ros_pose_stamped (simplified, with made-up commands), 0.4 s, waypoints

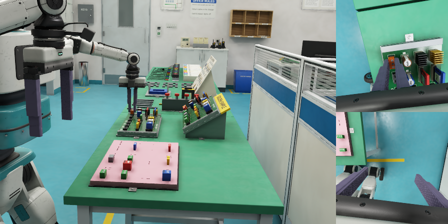R 360 -300 1060, 0 0 -100, 0 -100 0, 128. L 247 705 852, 0 0 -100, 99 16 0, 15. Base. Camera 753 -1013 1280, -18 96 -24, 98 19 3
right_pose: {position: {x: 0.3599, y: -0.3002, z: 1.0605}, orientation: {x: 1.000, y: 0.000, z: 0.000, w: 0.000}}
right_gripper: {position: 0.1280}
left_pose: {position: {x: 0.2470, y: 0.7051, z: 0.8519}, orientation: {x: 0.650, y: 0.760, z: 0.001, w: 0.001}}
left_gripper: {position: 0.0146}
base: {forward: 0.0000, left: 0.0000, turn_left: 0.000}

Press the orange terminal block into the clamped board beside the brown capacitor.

right_pose: {position: {x: 0.3591, y: -0.3012, z: 1.0610}, orientation: {x: 1.000, y: 0.000, z: 0.000, w: 0.000}}
left_pose: {position: {x: 0.2471, y: 0.7052, z: 0.8529}, orientation: {x: 0.651, y: 0.759, z: 0.000, w: 0.000}}
left_gripper: {position: 0.0296}
base: {forward: 0.0000, left: -0.0001, turn_left: 0.000}
